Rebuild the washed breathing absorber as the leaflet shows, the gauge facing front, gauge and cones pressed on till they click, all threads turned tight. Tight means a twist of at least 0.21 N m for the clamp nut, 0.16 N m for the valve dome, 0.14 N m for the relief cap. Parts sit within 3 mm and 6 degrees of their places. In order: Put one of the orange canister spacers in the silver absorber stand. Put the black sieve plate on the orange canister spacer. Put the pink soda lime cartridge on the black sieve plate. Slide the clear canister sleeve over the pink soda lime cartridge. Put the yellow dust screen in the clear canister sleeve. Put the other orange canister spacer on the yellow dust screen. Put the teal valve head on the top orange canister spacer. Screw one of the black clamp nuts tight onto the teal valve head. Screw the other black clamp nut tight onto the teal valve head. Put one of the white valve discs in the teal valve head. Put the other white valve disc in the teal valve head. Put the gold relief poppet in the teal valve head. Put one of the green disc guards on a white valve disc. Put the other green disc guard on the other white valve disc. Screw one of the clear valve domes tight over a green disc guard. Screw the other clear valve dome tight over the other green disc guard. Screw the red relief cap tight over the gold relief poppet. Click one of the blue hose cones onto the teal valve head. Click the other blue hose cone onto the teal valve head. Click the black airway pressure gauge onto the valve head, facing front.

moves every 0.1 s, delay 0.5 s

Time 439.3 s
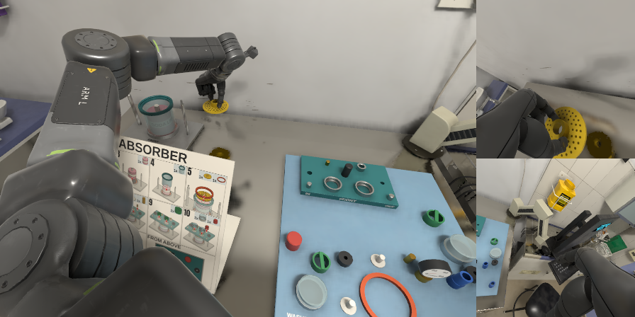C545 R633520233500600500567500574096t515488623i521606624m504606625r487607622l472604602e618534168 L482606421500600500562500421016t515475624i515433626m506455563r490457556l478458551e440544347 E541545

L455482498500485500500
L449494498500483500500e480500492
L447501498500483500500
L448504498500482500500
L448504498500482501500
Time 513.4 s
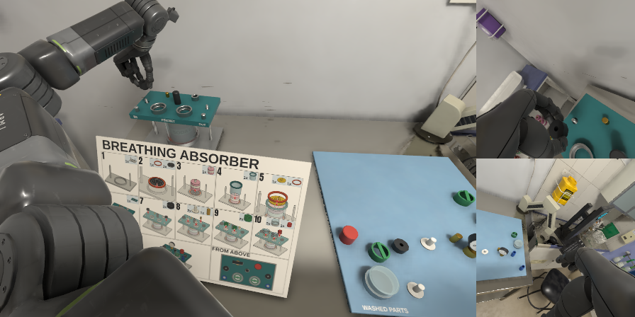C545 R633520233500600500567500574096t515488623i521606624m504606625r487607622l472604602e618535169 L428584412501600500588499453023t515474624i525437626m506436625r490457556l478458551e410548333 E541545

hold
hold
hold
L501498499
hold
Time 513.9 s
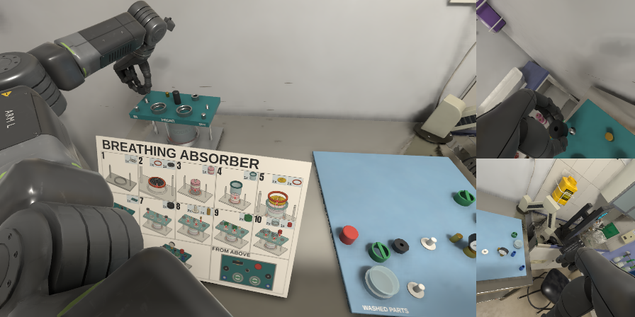C545 R633520233500600500567500574096t515488623i521606624m504606625r487607622l472604602e618534169 L425590416500600500590500457023t515474624i525437626m506436625r490457556l478458551e411549334 E541545

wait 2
L501500499
L500502500
L500503501
L500504502t503480495i497512496
L501504502501500500500
L500503501
L500503501
L500504501501500500500
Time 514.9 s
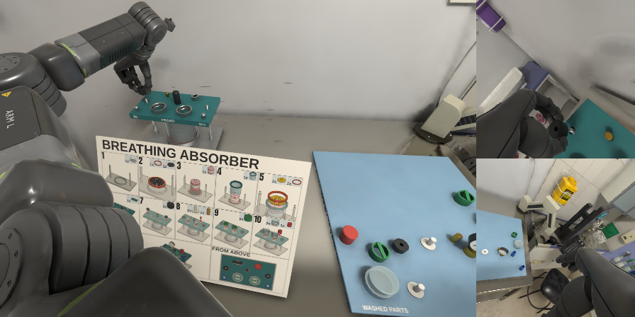C545 R633520233500600500567500574096t515488623i521606624m504606625r487607622l472604602e618534169 L425591416500600501590500457023t515474624i525437626m506436625r490457556l478458551e411549334 E541545

L500504501
L500504501
L500504500
L501503500
L501504499
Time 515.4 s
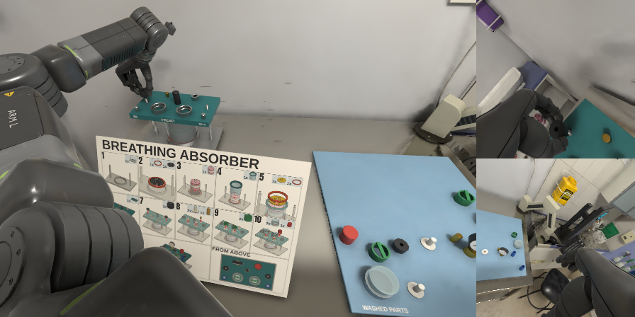C545 R633520233500600500567500574096t515488623i521606624m504606625r487607622l472604602e618534169 L425593417500600501590501457023t516475624i524437626m506436625r490457556l478458551e412549334 E541545

L501504499
L500498499
hold
Lt501480494m500507497
hold
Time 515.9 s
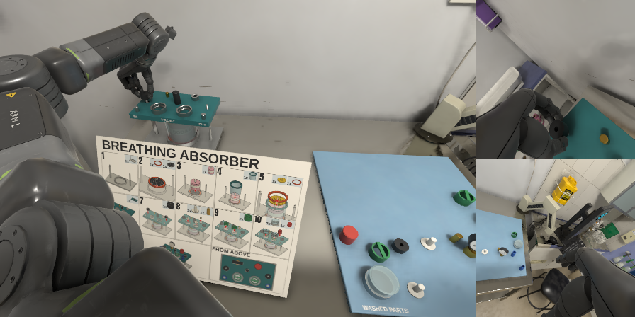C545 R633520233500600500567500574096t515488623i521606624m504606625r487607622l472604602e618534169 L425596418500600502590501457023t516475624i524437626m506436625r490457556l478458551e412550334 E541545

hold
hold
hold
L500500500
L500500500501500501500
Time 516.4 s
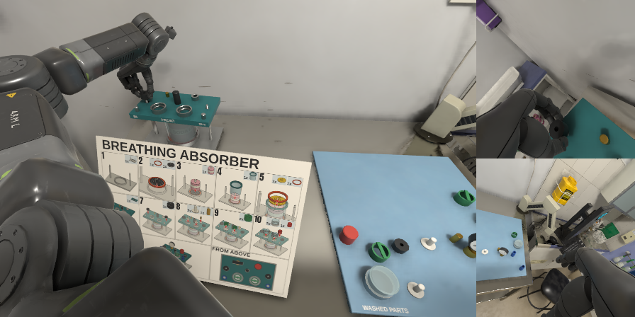C545 R633520233500600500567500574096t515488623i521606624m504606625r487607622l472604602e618534168 L425596417500600502590501456023t516475624i524437626m506436625r490457556l478458551e412550334 E541545

L500500499
L501500499
L501500499
L502500499
L502500499
L502500500
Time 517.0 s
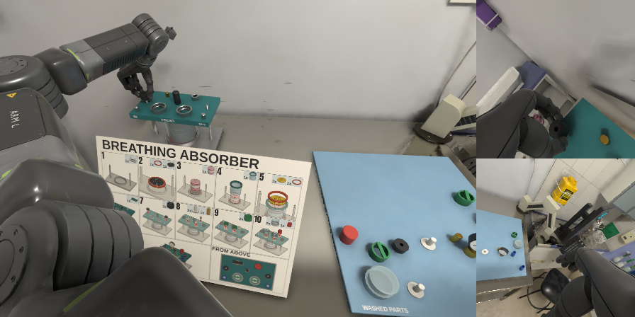C545 R633520233500600500567500574096t515488623i521606624m504606625r487607622l472604602e618534169 L425596418500600503590501456023t515475624i524437626m506435625r490457556l478458551e412550334 E541545

L501500501
L500500501
L500500500
L500500500
L499500499
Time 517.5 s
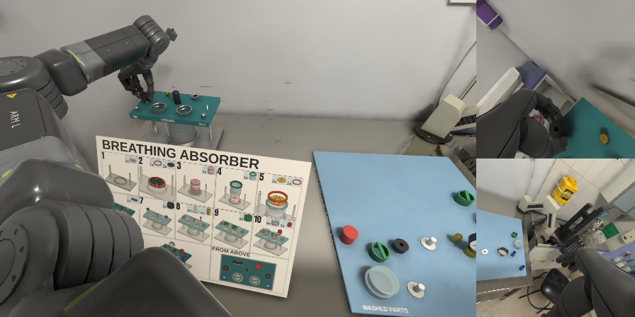C545 R633520233500600500567500574096t515488623i521606624m504606625r487607622l472604602e618534169 L425597417499600503590502457023t515475624i524437626m506435625r490457556l478458551e412550334 E541545

hold
L500501499
L501501499
L502500499
L502500500
